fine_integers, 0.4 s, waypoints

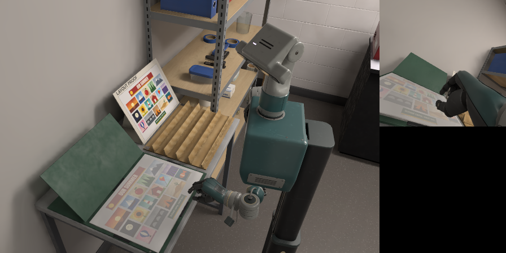R 264 -12 114, 73 -14 -66, 61 -27 74, 6, tips 15 32 124, 15 61 126, 6 44 74, -10 40 66, -22 39 59. Base. Camera 117 784 1084, 16 -77 -62, -97 -23 3
26404,-1193,11365,19834,13957,7564,610,1466,3152,12438,1543,6146,12570,623,4379,7445,-1009,4021,6618,-2173,3949,5911,0,0,0

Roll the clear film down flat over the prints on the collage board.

done
